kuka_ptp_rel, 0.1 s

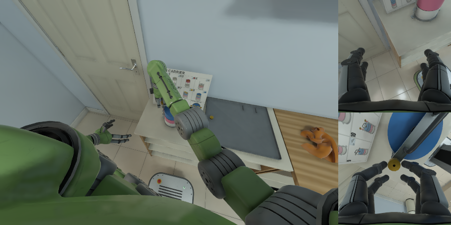R joints -38 45 37 20 45 -127 -125, 551 174 189, 0 0 -100, -88 -47 0, 30, tips 18 -23 147, 18 23 147, -18 21 147, -18 -22 146. L joints 73 -61 81 80 89 -121 37, 329 375 133, 69 -25 -68, -44 -89 -12, 126, tips 18 74 147, 18 -74 147, -18 -74 147, -18 74 147. Torso joints 753. Base. Camera 103 17 768, 55 12 -83, 21 -98 0

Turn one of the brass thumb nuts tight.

R: PTP_REL {A1 0.01, A2 -0.56, A3 0.01, A4 1.12, A5 0.62, A6 -0.93, A7 -5.69}
R: GRIP(22.6)
